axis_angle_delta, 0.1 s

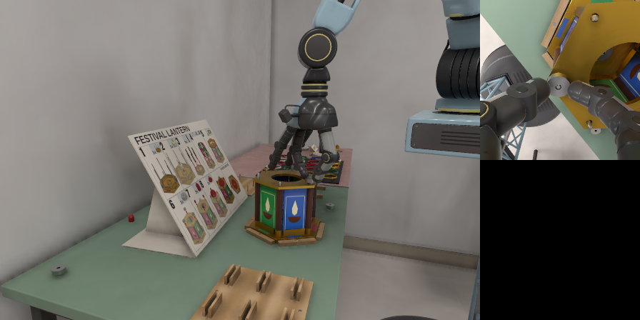R 357 336 170, 0 0 -100, 93 -38 0, 17, tips 0 -22 175, 30 107 170, 0 18 177, -30 109 169. Camera 88 1027 357, 55 -81 -21, -82 -57 0

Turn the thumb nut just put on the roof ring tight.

position: 0.0 0.0 -0.1; rotation: -0.01 -0.01 -1.00 26.6; gripper: 0.2; thumb: 0.0 0.3 -0.1; index: 0.0 0.0 0.0; middle: 0.0 -0.6 -0.1; ring: 0.0 0.2 -0.2
